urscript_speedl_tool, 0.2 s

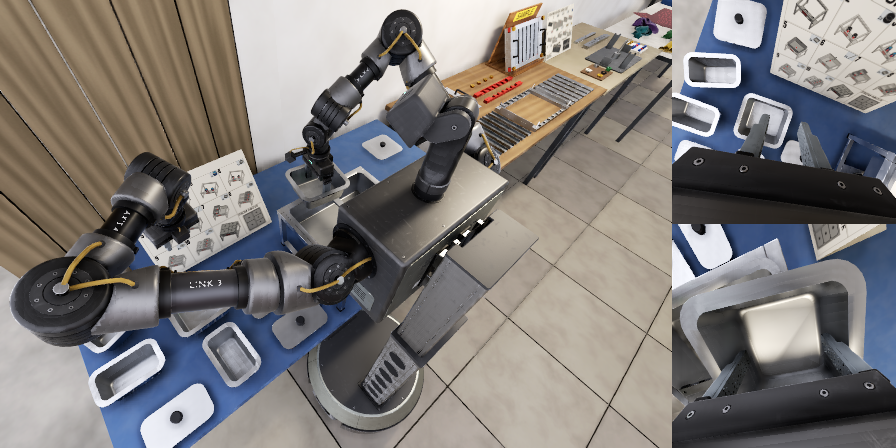R -12 723 734, -1 100 1, -53 -1 85, 99. L -362 684 467, -24 95 19, 64 0 77, 40. Base. Camera 987, 5 78 62, 100 -7 0

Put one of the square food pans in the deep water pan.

speedl(in_tool([-0.011, -0.085, -0.003, -0.02, -0.03, -0.52]), a=5) # right
rq_move(1) # right
speedl(in_tool([0.000, 0.000, 0.000, 0.00, 0.00, 0.00]), a=5) # left
rq_move(162) # left
set_base([0.000, 0.000, 0.00])
